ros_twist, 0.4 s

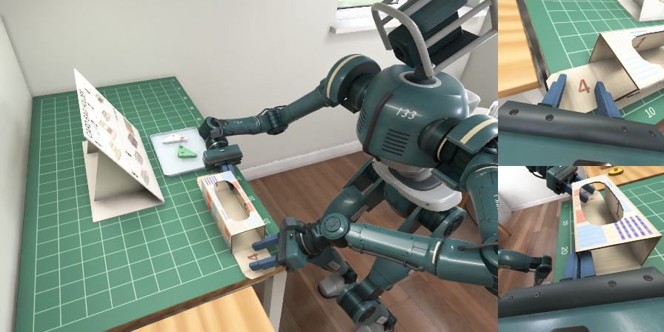R 493 -144 35, 4 92 -38, 100 -4 0, 2. L 544 101 18, 70 -46 -55, -55 -84 0, 49. Base. Camera 818 569 698, -37 -71 -60, -89 45 3

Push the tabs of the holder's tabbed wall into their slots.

right_twist: {linear: {x: 0.000, y: 0.000, z: 0.000}, angular: {x: 0.00, y: 0.00, z: 0.00}}
right_gripper: {position: 0.000}
left_twist: {linear: {x: -0.011, y: 0.009, z: 0.061}, angular: {x: -0.15, y: 0.10, z: 0.11}}
left_gripper: {position: 0.049}
cmd_vel: {linear: {x: 0.000, y: 0.000}, angular: {z: 0.000}}
